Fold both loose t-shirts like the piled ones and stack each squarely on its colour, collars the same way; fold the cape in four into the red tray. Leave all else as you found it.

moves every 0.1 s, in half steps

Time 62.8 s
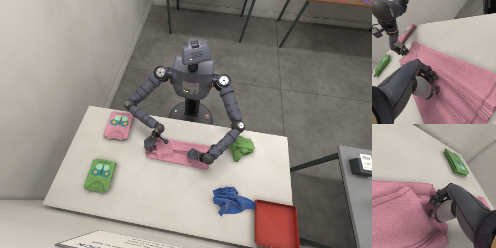C566 R438817343498600498424497435014t515533624i521562625m504562626r488563622l472564610e398775413 L519817330497600502583503444016t513469624i521438626m504438625r487437622l473436609e593766367

B468500500
Rm500500499 Lt501501501 B475500500
Rt499497501
Lt501499500
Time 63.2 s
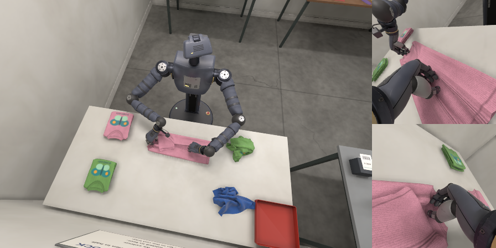C566 R440817353498600498424497435018t514529625i521562625m504562625r488563622l472564610e399775423 L520817339497600501583503444017t514470625i521438626m504438625r487437622l473436609e595766377

Rt499500500
Rt501501500 Lt501499500
Rt502502499
Rt502502499
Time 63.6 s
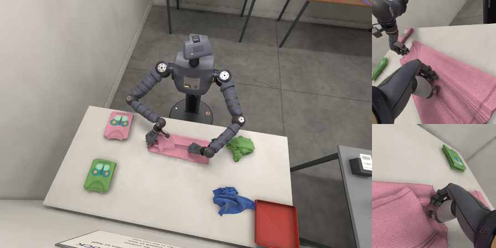C566 R440817352498600498424497435017t514530625i521562625m504562625r488563622l472564610e399775423 L520817339497600501583503444016t515469625i521438626m504438625r487437622l473436609e595766376

hold
Rt502502500
Rt502501500 Li500500499
Rt501504499i500498499r500494500l500495500
R500500500t501508498i500496499m500498500 L500500500
R500488500t501509498i500495499 L500488500t500500499
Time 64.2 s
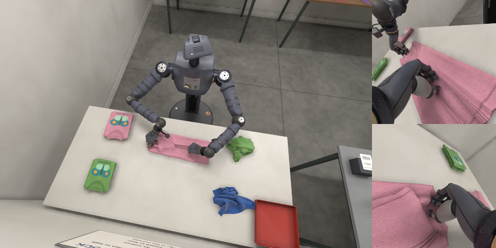C566 R440817352498600498424497435012t515534623i521560625m504562625r488559622l472561610e399775423 L520817339497600501583503444016t515469625i521438625m504438625r487437622l473436609e595766376

R499460499t501508498m500498499 L500460500i500500501
R500448500500494500500t500494502i500504501m500501501r500505500l500505500 L500448500500496500500
R501466501500478500500t499492502r500506500 L500464500500486500500
R500486500500466500500m500502501 L500486500500480500500t500500501
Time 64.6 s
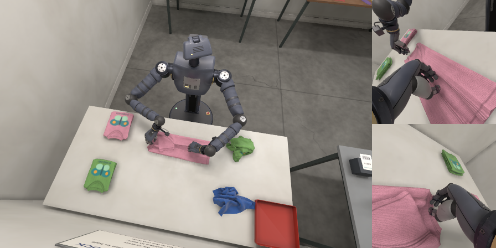C566 R440810352498600498429497430011t515535624i521561625m504561625r488561622l472563610e398772423 L520809339497600501585503447016t515469624i521438626m504438625r487437622l473436609e597763376

R497494500500464500500 L500496500500476500500
R499494501500464500500 L500496503500476500500
R501496501500464500500 L500496503500478500500
R501496501500462500500e475484529 L501494501500478500500
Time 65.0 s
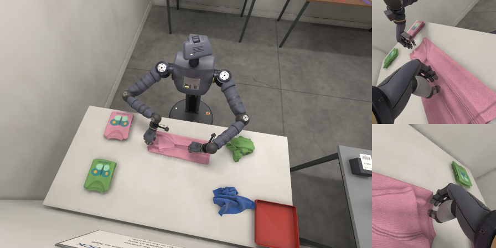C566 R440808352498600498450497413015t515532624i521562625m504562625r488563622l472565610e393769428 L520808339498600501593503463015t515469625i521438626m504438625r487437622l473436609e601763378

R500496503499462499500 L500496503500476500500
R500496503499464499500 L500496503500476500500e523490508
R500496503500464500500 L500496503500478500500
R500496503500464500500 L501496501500478500500
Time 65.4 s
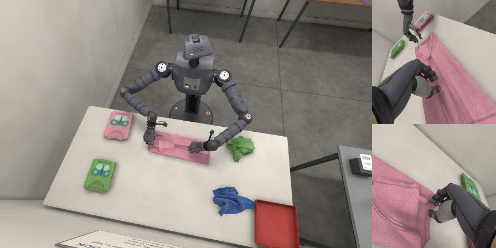C566 R440808352499600497476497403015t515532624i521562625m504562625r488563622l472565610e388766434 L520807339498600500598502479015t515468625i521438626m504438625r487437622l473436609e606761380

R499496501500464500500 L501498501500476500500
R500498503500464500500 L500498503500476500500
R500498503499464499500 L500498503500478500500
R500498503499464499500 L500498503499478501500
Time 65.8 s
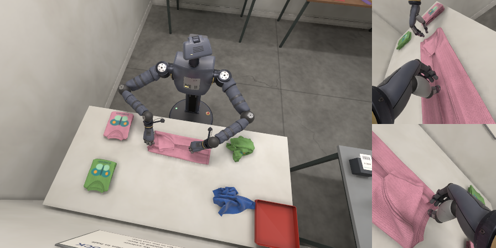C566 R440807353500600497503497400015t515532624i521562625m504562625r488563622l472565610e385764439 L521807340498600500600502497015t515468625i521438626m504438625r487437622l473436609e610761381

R499498501500462500500 L500498503499478501500
R499498501501462501500 L502500504500476500500
R501498501500464500500 L501498501500476500500
R501500501500464500500e495488506 L500498503500478500500
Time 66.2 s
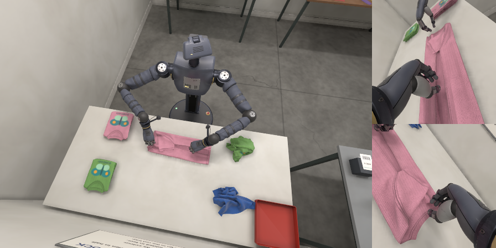C566 R440807353501600497531497405015t515532624i521562625m504562625r488563622l472565610e384763442 L521806340497600499599503514015t515468625i521438626m504438625r487437622l473436609e613760383

R499500501500464500500 L500498503500478500500
R499500501500464500500 L501500501500478500500
R499498501500464500500 L501500501500478500500
R500498500500462500500 L500500500500476500500e504490501
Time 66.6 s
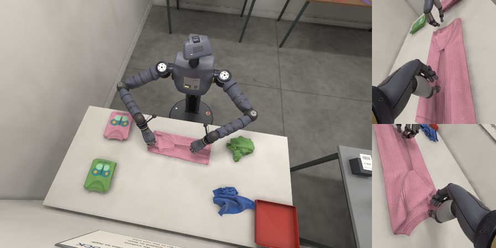C566 R440807353501600498555497417015t515532624i521562625m504562625r488563622l472565610e384761442 L521806340497600499595503531015t515468625i521438626m504438625r487437622l473436609e615759384

R501498501500462500500 L500500500500476500500
R501500501500462500500 L499500501500478500500
R500502500500464500500 L500500500500478500500
R500500500500470500500 L500500500500480500500
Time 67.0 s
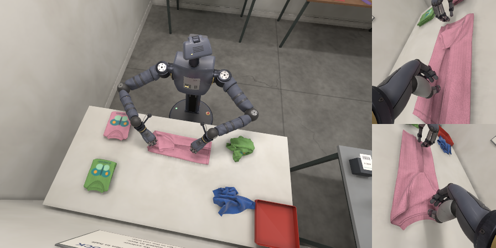C566 R440806353502600498576497435015t515532624i521562625m504562625r488563622l472565610e385762439 L521806340498600499588503547015t515468625i521438626m504438625r487437622l473436609e616758385

R500500500500484500500
hold
hold
R500500500500486500500 L500500500500490500500
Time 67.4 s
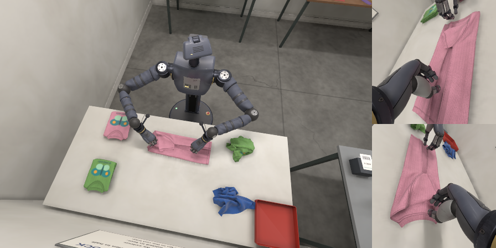C566 R440806353502600498580497441015t515532624i521562625m504562625r488563622l472565610e385762438 L521806340498600498586503551015t515468625i521438626m504438625r487437622l473436609e616758385

R500500500500470500500 L500500500500480500500
R500502500500464500500 L500500500500478500500
R500500500500462500500 L500500500500478500500
R500500500500462500500 L500500500500476500500
